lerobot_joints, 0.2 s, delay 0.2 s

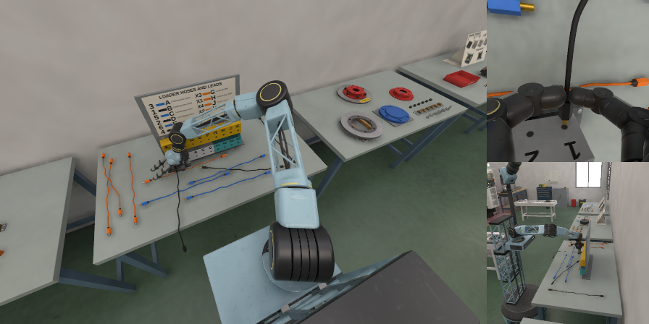R joints 27 76 65 99 -72 46 -29, 733 270 55, 4 32 -95, -4 95 31, 2, tips 0 -14 158, 30 114 166, 0 11 160, -30 115 165. Torso joints 620. Base. Camera 9 172 915, 57 -25 -78, -41 -91 0
{"j1.pos": 26.5, "j2.pos": 76.0, "j3.pos": 65.1, "j4.pos": 98.7, "j5.pos": -71.8, "j6.pos": 46.1, "j7.pos": -29.4, "grip.pos": 1, "thumb_x.pos": 0.0, "thumb_y.pos": -14.3, "thumb_z.pos": 157.8, "index_x.pos": 30.3, "index_y.pos": 114.0, "index_z.pos": 166.0, "middle_x.pos": 0.0, "middle_y.pos": 10.5, "middle_z.pos": 160.4, "ring_x.pos": -30.3, "ring_y.pos": 115.0, "ring_z.pos": 165.2, "t1.pos": 620.2, "forward.pos": 0.0, "left.pos": 0.0, "turn_left.pos": 0.0}

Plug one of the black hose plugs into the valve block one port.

{"j1.pos": 26.3, "j2.pos": 76.1, "j3.pos": 65.0, "j4.pos": 98.2, "j5.pos": -71.7, "j6.pos": 46.1, "j7.pos": -29.2, "grip.pos": 0, "thumb_x.pos": 0.0, "thumb_y.pos": -10.5, "thumb_z.pos": 155.9, "index_x.pos": 30.3, "index_y.pos": 118.6, "index_z.pos": 162.0, "middle_x.pos": 0.0, "middle_y.pos": 4.8, "middle_z.pos": 157.0, "ring_x.pos": -30.3, "ring_y.pos": 118.6, "ring_z.pos": 162.2, "t1.pos": 620.2, "forward.pos": 0.0, "left.pos": 0.0, "turn_left.pos": 0.0}
